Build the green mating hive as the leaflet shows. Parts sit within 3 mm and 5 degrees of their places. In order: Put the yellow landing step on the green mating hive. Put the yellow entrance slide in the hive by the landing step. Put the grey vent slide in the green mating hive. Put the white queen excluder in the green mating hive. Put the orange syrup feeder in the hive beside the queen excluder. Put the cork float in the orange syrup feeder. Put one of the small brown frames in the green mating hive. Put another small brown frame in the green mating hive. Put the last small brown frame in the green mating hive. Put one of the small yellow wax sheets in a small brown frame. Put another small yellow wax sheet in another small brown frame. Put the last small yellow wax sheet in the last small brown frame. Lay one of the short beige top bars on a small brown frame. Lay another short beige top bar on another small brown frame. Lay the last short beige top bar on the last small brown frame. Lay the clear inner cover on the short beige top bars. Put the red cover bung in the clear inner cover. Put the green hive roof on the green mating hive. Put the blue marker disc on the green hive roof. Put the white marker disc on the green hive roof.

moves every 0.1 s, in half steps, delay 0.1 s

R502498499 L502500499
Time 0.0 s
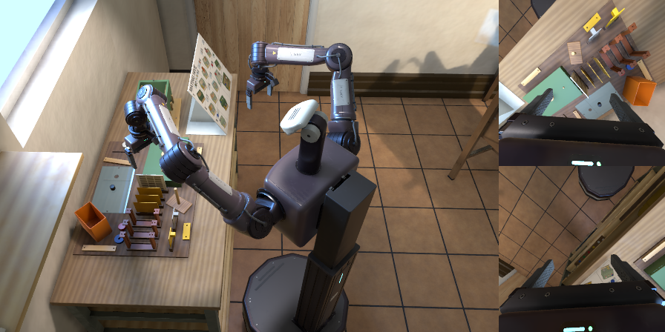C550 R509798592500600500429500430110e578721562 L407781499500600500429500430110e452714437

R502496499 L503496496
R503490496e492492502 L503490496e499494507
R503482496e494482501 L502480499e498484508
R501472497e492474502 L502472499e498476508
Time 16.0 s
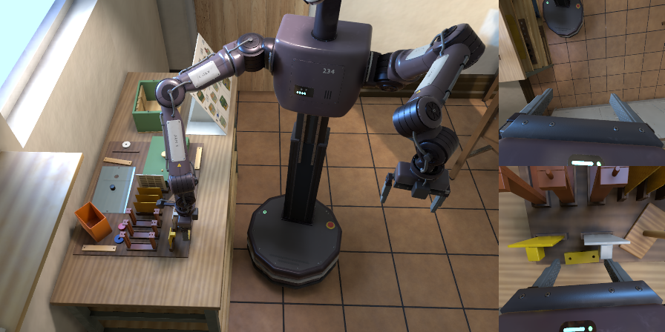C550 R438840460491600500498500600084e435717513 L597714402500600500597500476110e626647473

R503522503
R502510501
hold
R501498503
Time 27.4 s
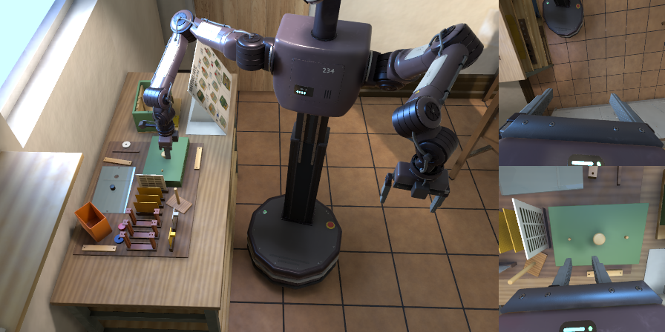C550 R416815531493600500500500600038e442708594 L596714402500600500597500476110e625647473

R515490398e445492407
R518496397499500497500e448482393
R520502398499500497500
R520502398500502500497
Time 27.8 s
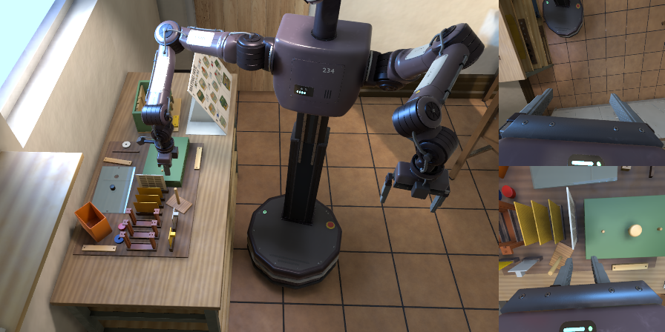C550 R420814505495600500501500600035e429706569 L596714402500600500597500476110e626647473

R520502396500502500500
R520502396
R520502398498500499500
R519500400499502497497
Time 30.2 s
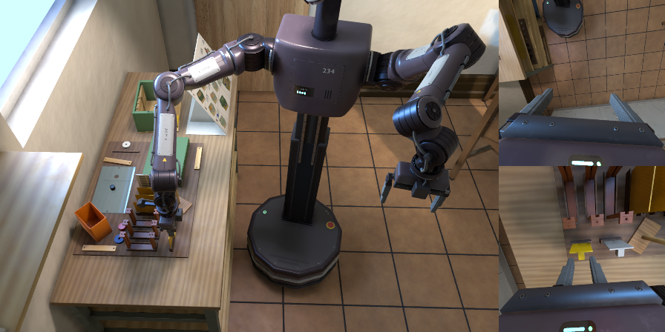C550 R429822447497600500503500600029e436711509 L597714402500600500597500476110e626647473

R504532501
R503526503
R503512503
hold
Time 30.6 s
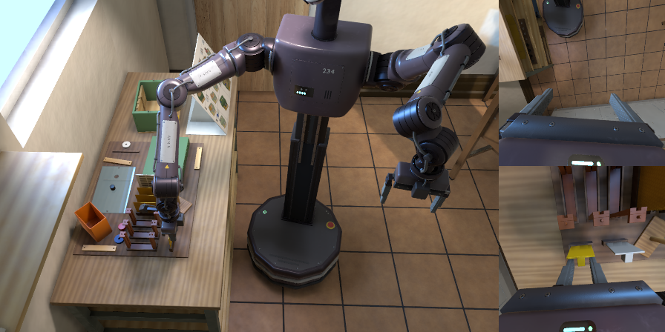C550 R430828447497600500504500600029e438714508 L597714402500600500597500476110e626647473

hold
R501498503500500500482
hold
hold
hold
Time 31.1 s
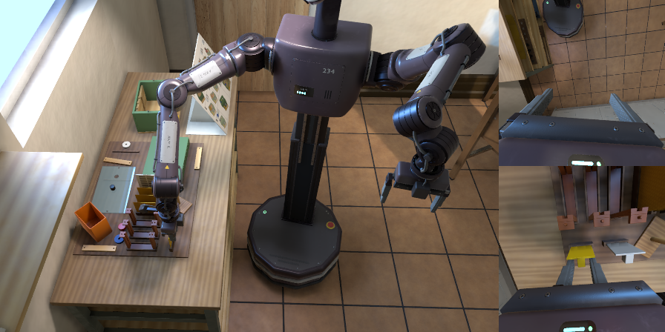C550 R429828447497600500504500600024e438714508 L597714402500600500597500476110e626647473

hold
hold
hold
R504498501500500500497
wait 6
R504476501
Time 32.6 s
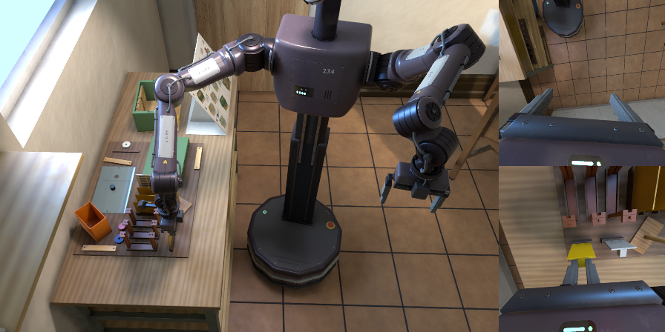C550 R430817446497600500503500600013e435708512 L597714402500600500597500476110e626647473

R500398517e485454526 Le490506492
R495426550e475464552
R491460587500498500500e473484578
R487484607
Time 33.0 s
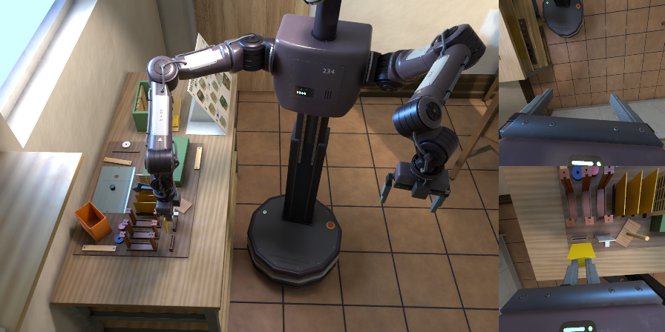C550 R429800451497600500503501600013e431701520 L597714402500600500597500476110e626647473

R487492613501498498500
R487494613
R487494611
R491496608
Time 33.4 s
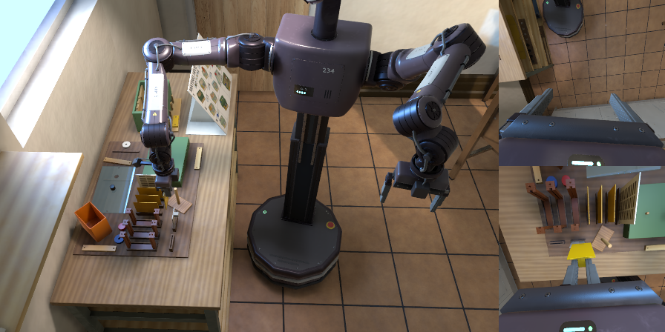C550 R426797478497600499502501600013e426702551 L596714403500600500597500476110e626647473

R491496608500498500500
R488494610e525522605
R489494612501498498500
R489496612e538504597
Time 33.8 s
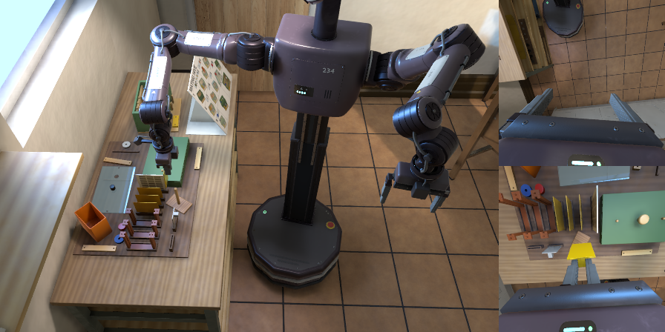C550 R423796499497600499501501600013e429705570 L597714402500600500597500476110e626647473

R488494610e541480586
R488494610e547464577 Le495502496
R488494610500498500500e551452570
R490494610e554448563
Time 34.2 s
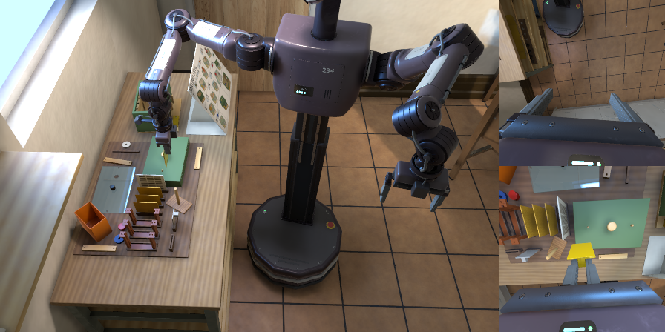C550 R420795526498600499500501600013e442700595 L596714403500600500597500476110e625647473

R488492610
R488492610500498500500
R487494611e559478545
R487494611e558480538
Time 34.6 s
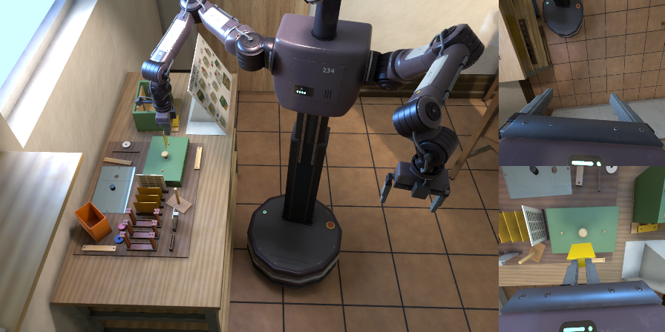C550 R417794550498600499499501600013e456692607 L597714402500600500597500476110e625647472

R490496610503500499500e552482532
R489496608e543478522
R488494610500498500500e534454507
R490494610e521434491
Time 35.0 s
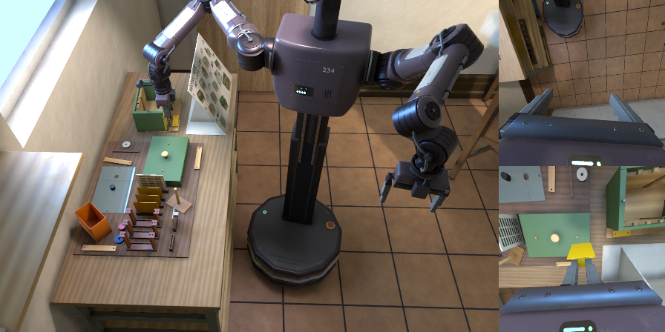C550 R414794571499600500498500600013e465688612 L596714403500600500597500476110e625647472

R488494610e506430479
R487494601500500500500e492438471
R489494591500498500500e483448467
R493496571e483464472
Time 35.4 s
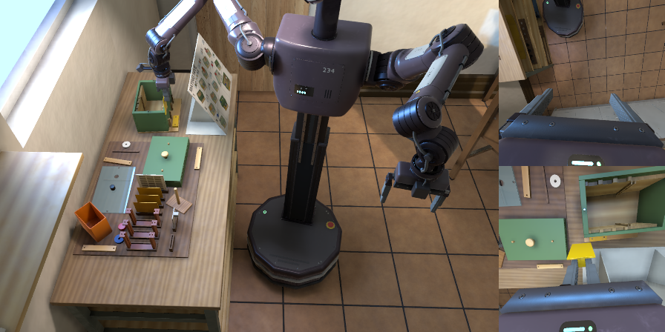C550 R411793594499600500497500600013e467674608 L597714402500600500597500476110e625647472

R496496552e486478477
R500496539e486484481
R501496530e487488484
R501498518e489494489
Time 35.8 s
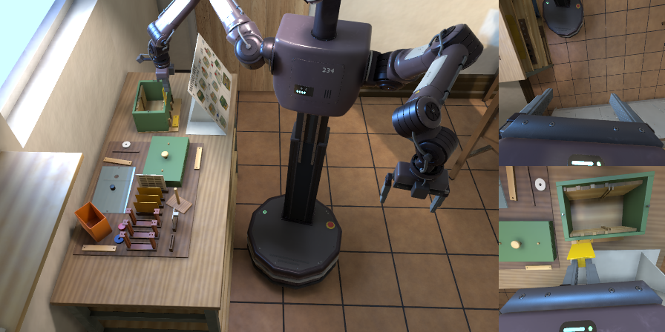C550 R409792607500600500496500600013e463667602 L596714402500600500597500476110e625647472

R501498507
hold
hold
R502518501501500498500
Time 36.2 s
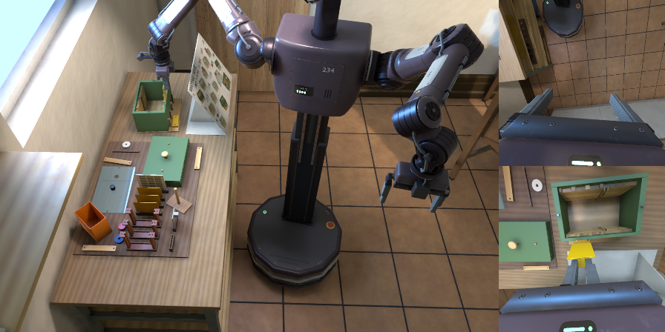C550 R409792609499600500497500600013e463667602 L596714402500600500597500476110e625647472

R502538501
R500556500
R499566502500500500500
R499566502
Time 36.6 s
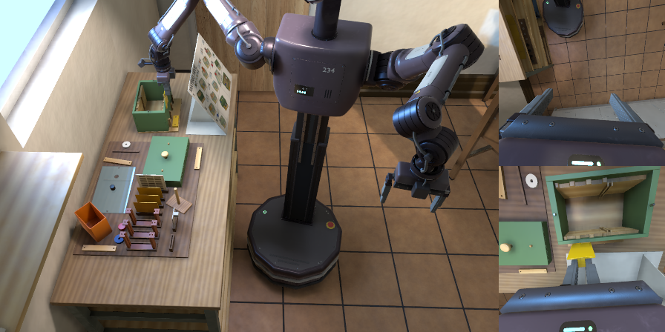C550 R409804608501600500497500600013e457675602 L596714402500600500597500476110e625647472

R497558501
R500542500500500500500
R502528501
R504520501
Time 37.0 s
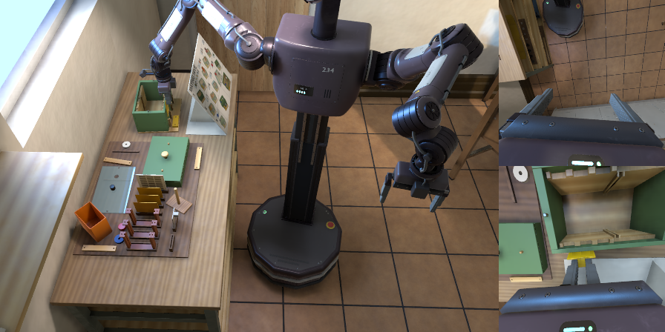C550 R408813608501600500496500600013e453681602 L596714403500600500597500476110e625647472

R502516501
hold
R502502501
hold
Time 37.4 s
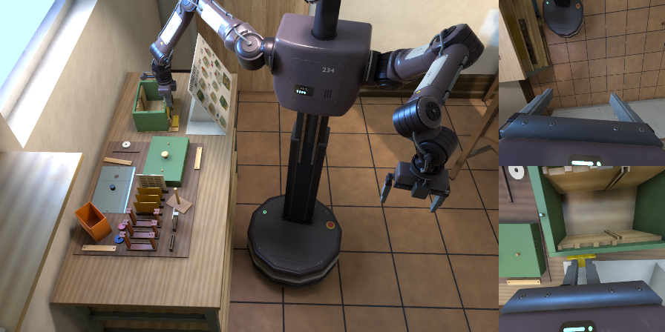C550 R408816608501600500496500600013e451684601 L597714402500600500597500476110e625647472

hold
R503516503e499518504
R503534503
R502538501
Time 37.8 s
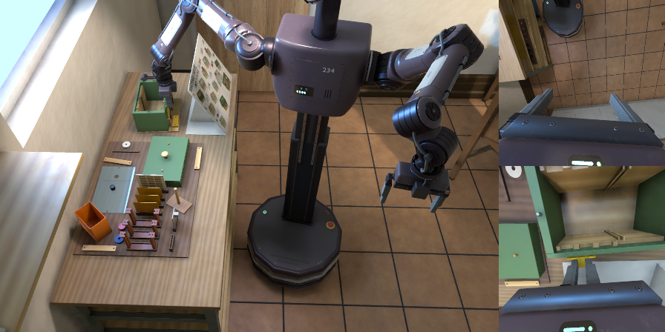C550 R408820608501600500497500600013e451688602 L597714402500600500597500476110e625647472

R502534501
R502526501
R502518501
hold
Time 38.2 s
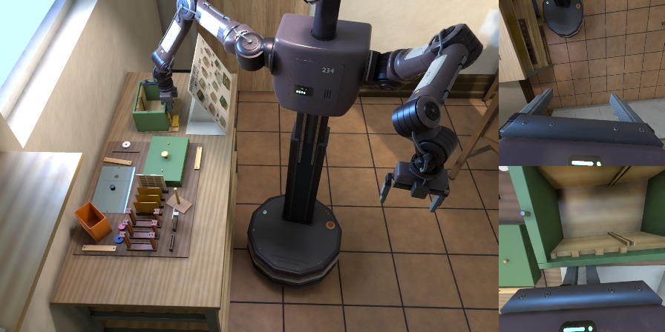C550 R408827608501600500497500600013e449692601 L596714402500600500597500476110e625647472

hold
hold
hold
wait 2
R504500501500500500511
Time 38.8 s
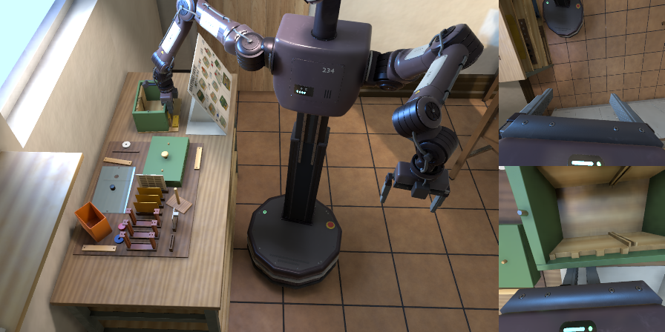C550 R408827608501600500497500600013e449693601 L596714402500600500597500476110e625647472

hold
hold
hold
hold
hold
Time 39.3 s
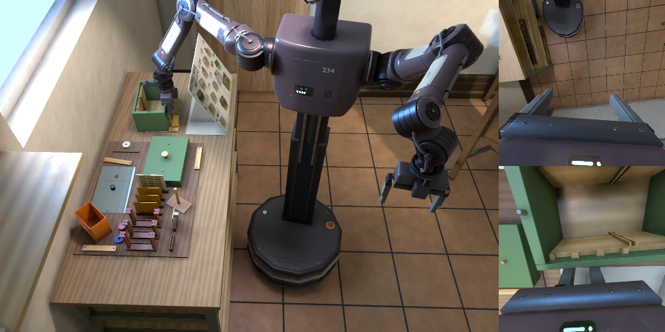C550 R408827608501600500497500600024e449693601 L596714402500600500597500476110e625647472

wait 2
R502476501
R502450501
R504426501
R505414493
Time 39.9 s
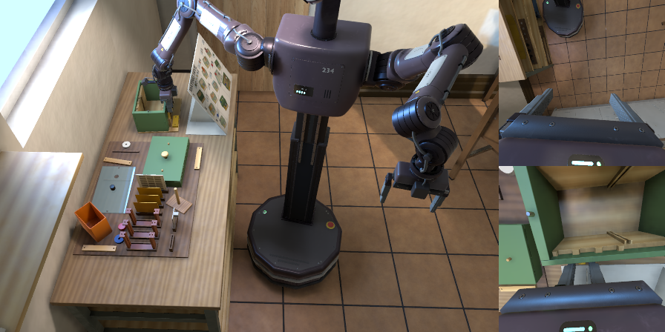C550 R408820608501600500497500600024e451685601 L596714402500600500597500476110e625647472

R509434461e525450503
R514464424
R515488403497502501500
R518502397
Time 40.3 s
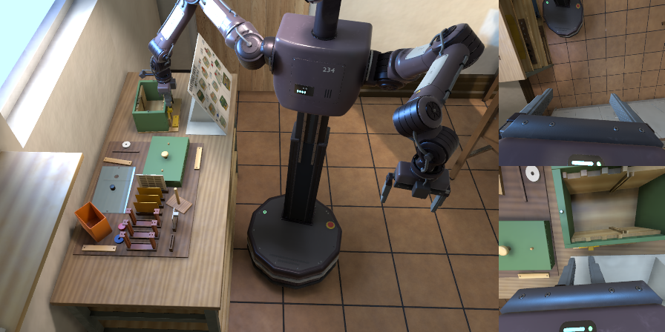C550 R410808597501600500497500600024e454677601 L597714403500600500597500476110e625647472

R519506395
R520506398500502500500e479516487
R519506400e478522489
R519504400499502502500
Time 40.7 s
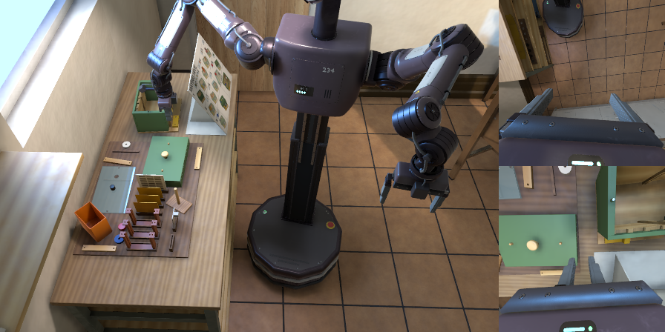C550 R413809577500600500498500600024e452678599 L596714402500600500597500476110e625647472

R519504400
R518506397
R518506395499502502500
R518506397e461540463
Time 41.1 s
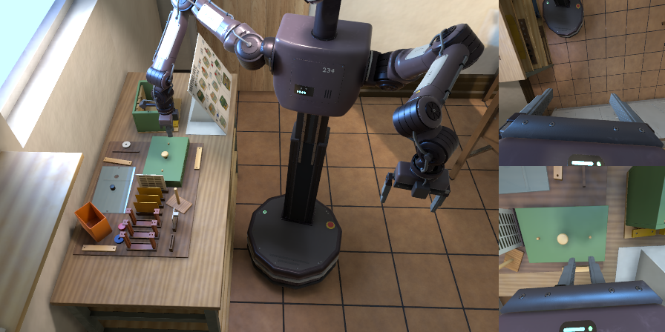C550 R417811551499600500499500600024e443685592 L597714402500600500597500476110e625647472

R517504399e460544456
R519504400e458542449
R520504398499502502500e458542438
R520504398501502503503e460544428
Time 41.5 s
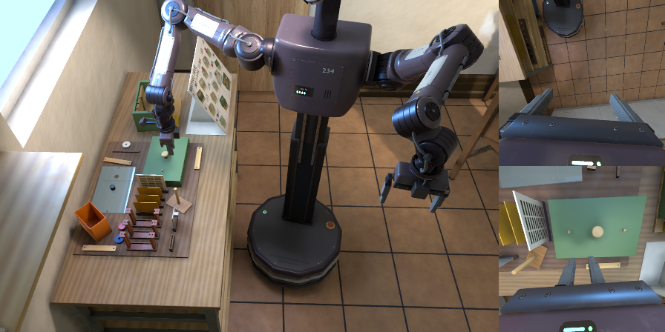C550 R420812528499600500500500600024e434694581 L596714402500600500597500476110e626647472

R521506401e465546427
R519506400500502500500
R518504397
R519504400499502502500
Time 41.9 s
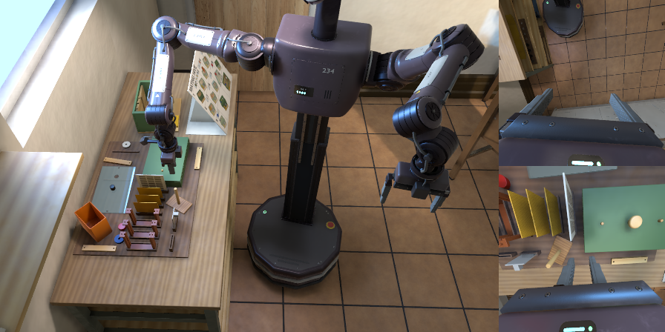C550 R424813508498600500501500600027e429701569 L596714402500600500597500476110e626647473

R519504400
R518504402
R517504410499502502500
R515502420
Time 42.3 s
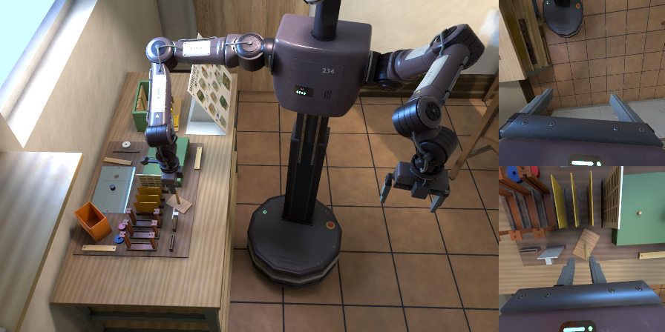C550 R427815483498600500502500600027e426711547 L596714402500600500597500476110e626647473

R512502438
R510500454
R508500469
R507498477
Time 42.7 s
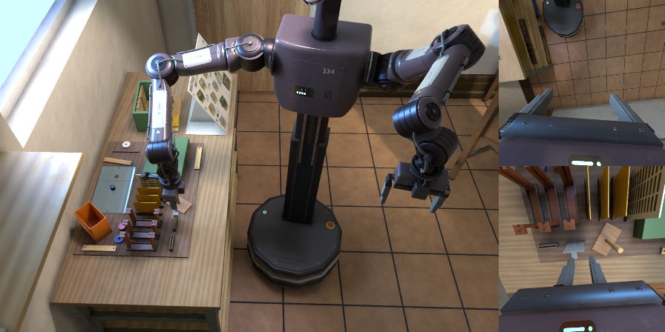C550 R429816471497600500503500600027e427714538 L596714402500600500597500476110e626647473

R504498489
R503498497
hold
hold
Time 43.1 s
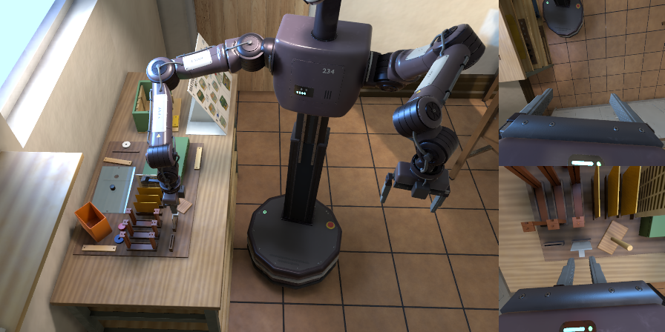C550 R430816468497600500503500600027e428715535 L596714402500600500597500476110e626647473

R504516501
R504532501e505508483
R506538502
R502536501
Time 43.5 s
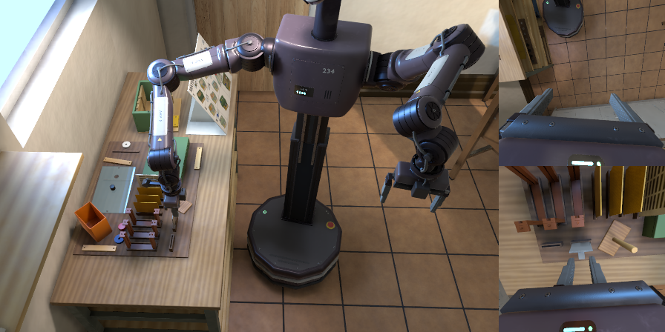C550 R430822468497600500503500600027e428716533 L596714402500600500597500476110e626647473

R503534503
R502526501
R503512503
R503502503
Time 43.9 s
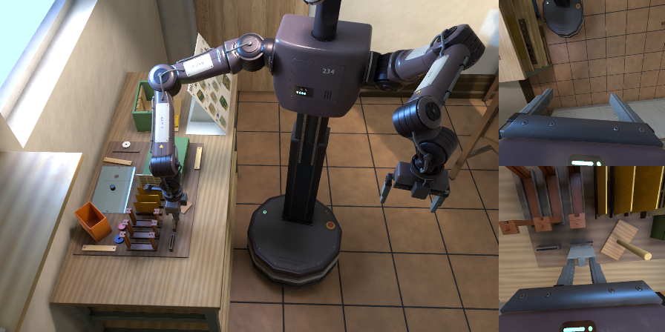C550 R430828468497600500503500600027e429719531 L596714402500600500597500476110e626647473

hold
R502498501500500500483
hold
hold
hold
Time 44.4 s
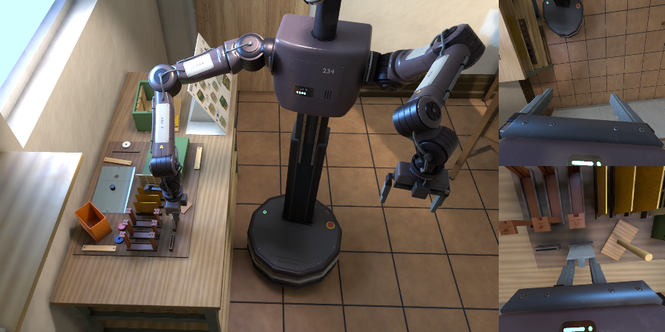C550 R430828468497600500503500600027e429719531 L597714402500600500597500476110e626647473

hold
hold
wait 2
R503476503
R503450503
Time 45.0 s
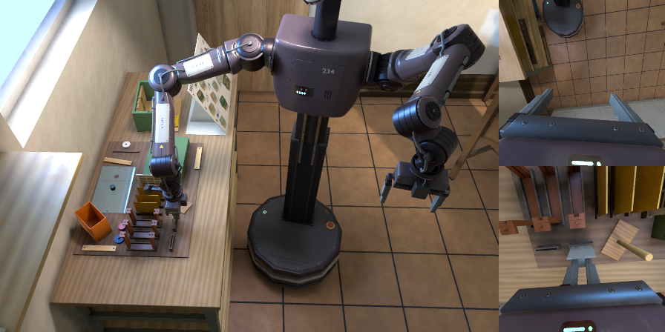C550 R430828468497600500503500600013e429718532 L596714402500600500597500476110e626647473

R501430507
R500420515
R498412536
R495410556
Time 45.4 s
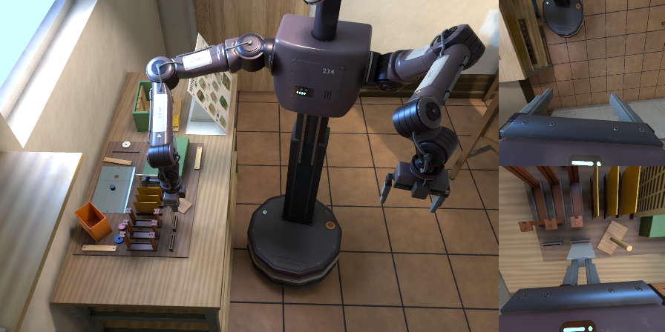C550 R430812470497600500503501600013e426712540 L597714402500600500597500476110e626647473

R493424577500498500500
R490444593
R489468603
R489486608
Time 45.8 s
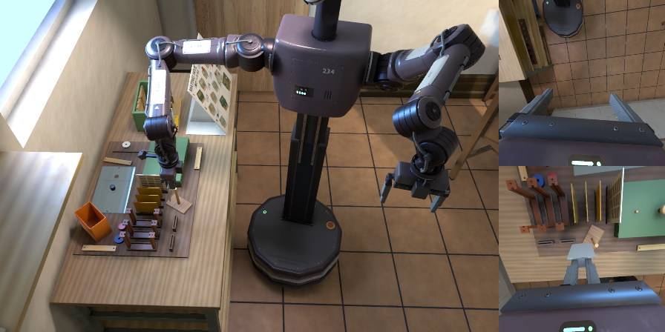C550 R428798485497600499502501600013e426706555 L596714402500600500597500476110e626647473

R488494610501498498500
R488496610e532472593
R487496611e541474592
R488494610501498498500
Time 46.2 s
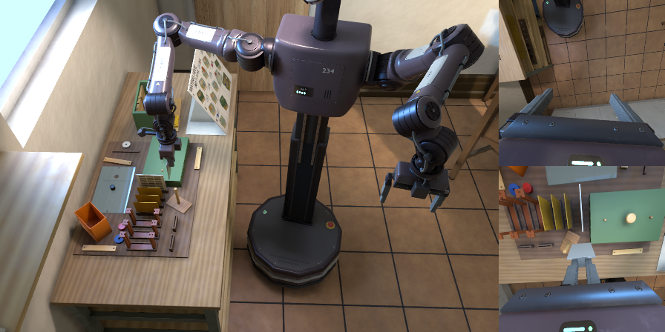C550 R425796508497600500501500600013e432698577 L596714402500600500597500476110e626647473

R489494612
R488494610
R488496610e557470562
R488496610500498500500e562474560
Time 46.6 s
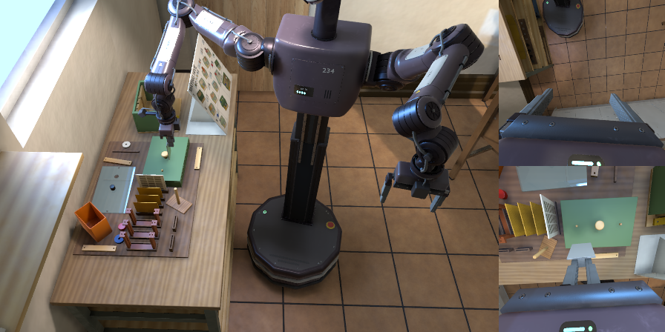C550 R422796532498600500500500600013e443691594 L596714403500600500597500476110e626647473

R488494610e563472551
R487494611e558472538
R487494611e556474533
R488494610501498498500e550478527
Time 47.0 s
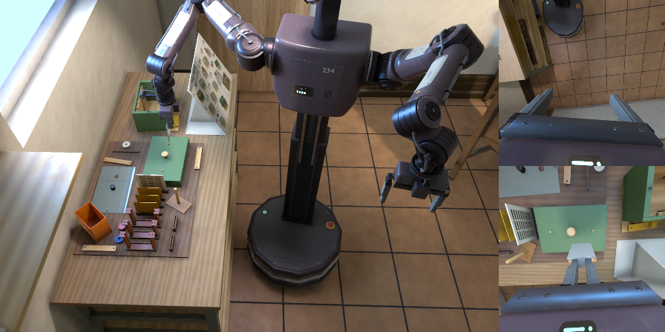C550 R419795556498600500500500600013e457684606 L597714403500600500597500476110e625647472

R488496610e540466514
R488496610e521446491
R487494611e506434474
R487494611e495440465
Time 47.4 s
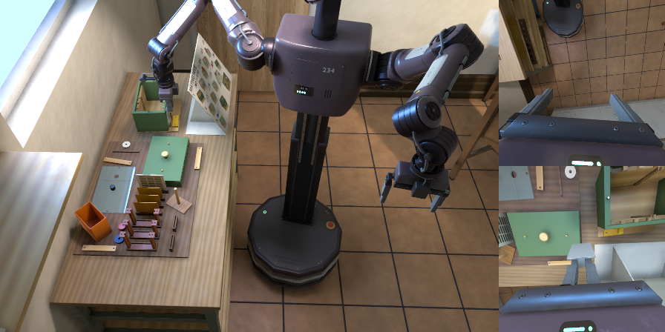C550 R415794583500600500499500600013e466673607 L597714403500600500597500476110e625647472

R488494610500498500500e485454464
R488496610e473466461
R487496611e476484473
R488494610500498500500
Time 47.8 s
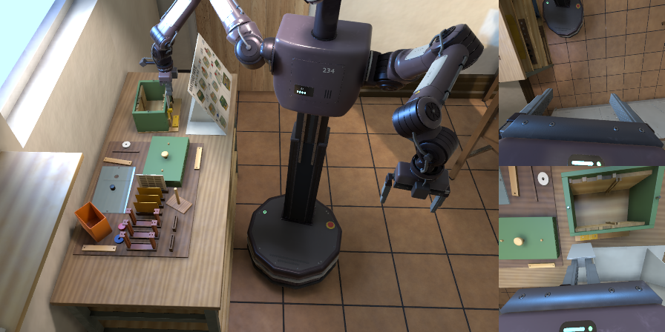C550 R412793604500600500498500600013e463666601 L597714402500600500597500476110e625647472

R489494601
R491496591
R493496571
R496496552
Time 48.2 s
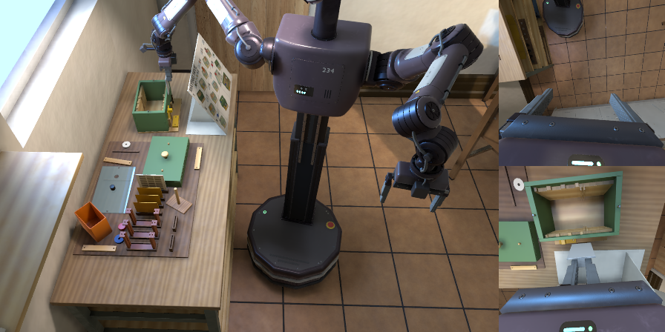C550 R409793626500600500497501600013e460669601 L596714403500600500597500476110e625647472

R498498538
R500498528
R500498517
R501498507
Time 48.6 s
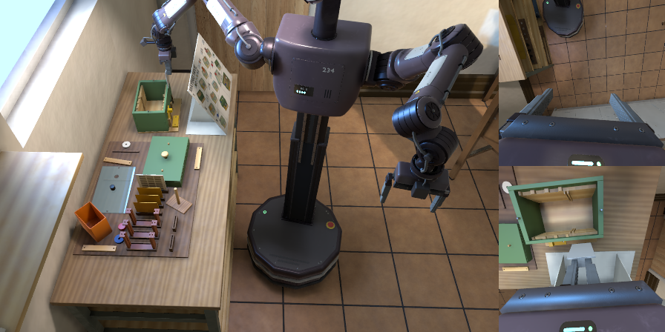C550 R408792635500600500497500600013e459672602 L596714402500600500597500476110e625647472

hold
hold
R502516501
R502536501
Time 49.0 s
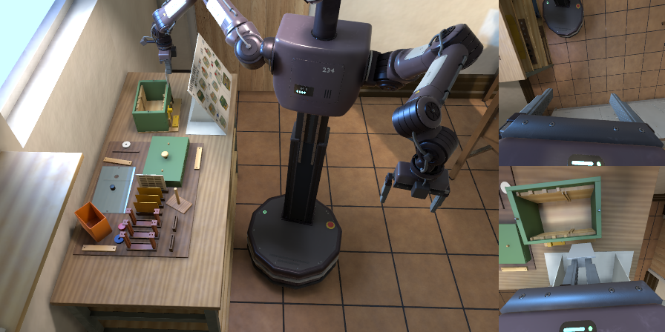C550 R408794636500600500497500600013e459673602 L597714402500600500597500476110e625647472

R500556500500498500500
R497568501
R497568501
R499558502
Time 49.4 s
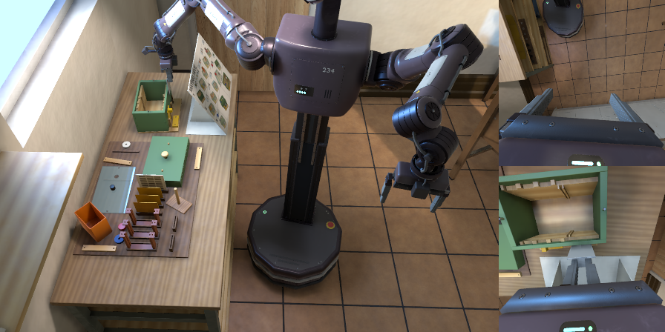C550 R407808636500600500496500600013e455684604 L596714403500600500597500476110e625647472

R499542502
R502528501e498528506
R504518501e506524511
R504516501e504526510
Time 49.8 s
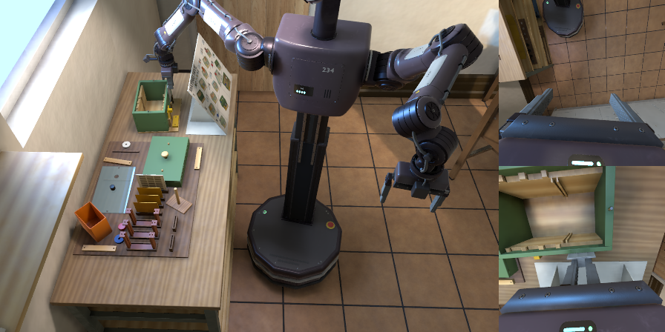C550 R407815636500600500496500600013e454689605 L596714402500600500597500476110e625647472

Re500516504
R502502501
hold
hold
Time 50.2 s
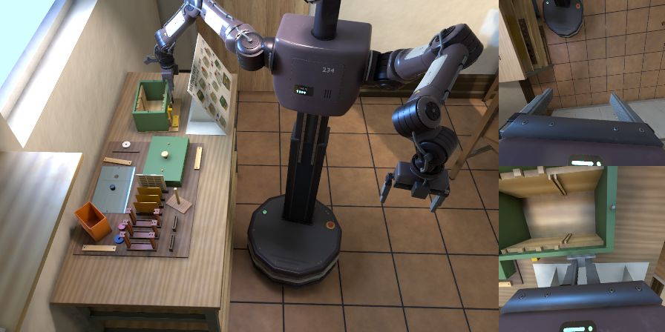C550 R407816636500600500496500600013e455692606 L596714403500600500597500476110e625647472

R503516503e507526509
R503534503e513552516
R502540501e513556516
R502534501e511550511
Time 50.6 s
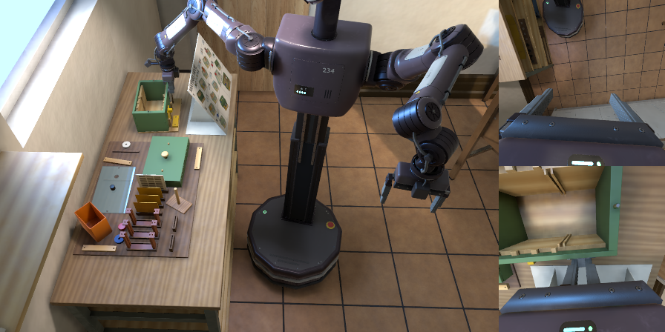C550 R407822636500600500496500600013e457700609 L597714402500600500597500476110e625647472

R504526501e504538506
R502518501e504528501
R504508501
hold
